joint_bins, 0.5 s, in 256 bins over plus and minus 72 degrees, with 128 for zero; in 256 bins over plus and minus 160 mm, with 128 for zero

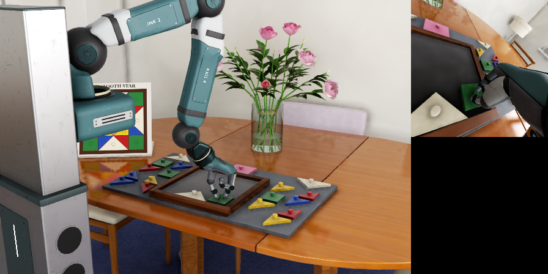R joints 23 64 132 -53 11, 415 -127 748, 6 11 -99, 85 -53 -1, 3, tips 15 34 124, 16 59 125, 6 44 65. Torso joints 703. Base. Camera -628 -1034 1338, 70 65 -29, 68 -73 -1

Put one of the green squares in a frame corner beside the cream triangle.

131 128 130 127 125 0 128 128 128 128 128 128 128 128 128 128 128 128 128
